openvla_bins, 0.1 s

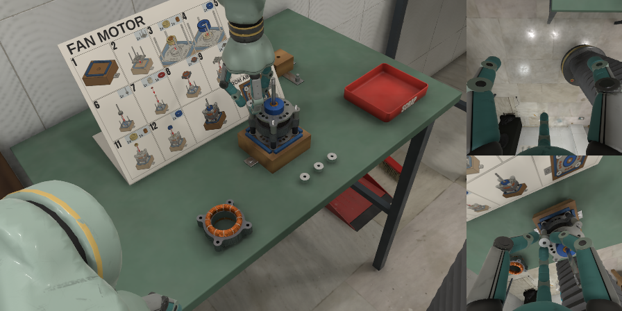R 35 -107 858, 8 69 72, 97 13 -23, 21, tips 0 -18 147, 15 10 146, -17 9 146. L -94 222 414, 8 69 72, 35 -70 63, 142, tips 0 82 147, 71 -41 147, -71 -41 147. Base. Camera 676, -7 -69 -72

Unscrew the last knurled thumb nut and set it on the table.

128 128 128 127 134 133 3 128 128 128 128 128 128 128 128 128 128 128 128 128 128 128 255 128 128 128 128 128 128 128 128 128 128 128 128
